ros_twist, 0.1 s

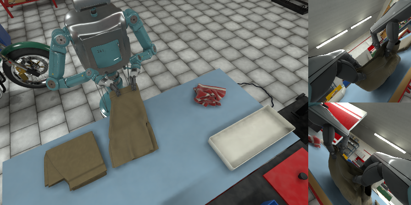R 476 -65 130, 65 27 -71, 66 27 71, 1, tips 16 34 125, 21 50 126, 4 50 125. L 483 39 130, 63 -33 -71, -63 31 -71, 0, tips 15 -35 125, 21 -50 126, 4 -50 126. Base. Camera 1188 -180 956, -53 27 -81, 49 87 -2

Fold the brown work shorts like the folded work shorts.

right_twist: {linear: {x: 0.002, y: -0.021, z: 0.107}, angular: {x: -0.23, y: 0.55, z: 0.01}}
right_gripper: {position: 0.000}
right_thumb: {thumb_x: 0.000, thumb_y: 0.000, thumb_z: 0.000}
right_index: {index_x: 0.000, index_y: 0.000, index_z: 0.000}
right_middle: {middle_x: 0.000, middle_y: 0.000, middle_z: 0.000}
left_twist: {linear: {x: 0.001, y: -0.019, z: 0.107}, angular: {x: 0.25, y: 0.52, z: -0.03}}
left_gripper: {position: 0.000}
left_thumb: {thumb_x: 0.000, thumb_y: 0.000, thumb_z: 0.000}
left_index: {index_x: 0.000, index_y: 0.000, index_z: 0.000}
left_middle: {middle_x: 0.000, middle_y: 0.000, middle_z: 0.000}
cmd_vel: {linear: {x: 0.000, y: 0.000}, angular: {z: 0.00}}
